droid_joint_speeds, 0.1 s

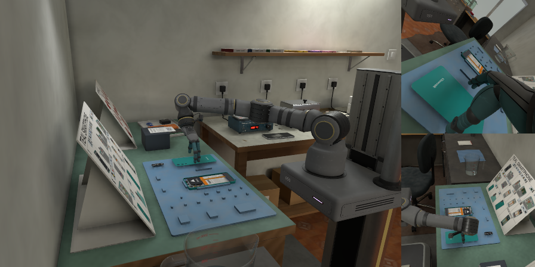R joints 63 86 90 43 -52 105 -104, 473 -252 35, 0 0 -100, 1 100 0, 81, tips 13 -10 103, 18 89 104, 3 89 105. Torso joints 521. Base. Camera 804 749 452, -32 -90 -30, -94 33 1

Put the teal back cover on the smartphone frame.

[0.18, 0.07, -0.02, 0.27, -0.01, -0.11, 0.03, 0.00, 0.000, 0.000, 0.000, 0.000, 0.000, 0.000, 0.000, 0.000, 0.000, 0.000, 0.000, 0.000, 0.00]
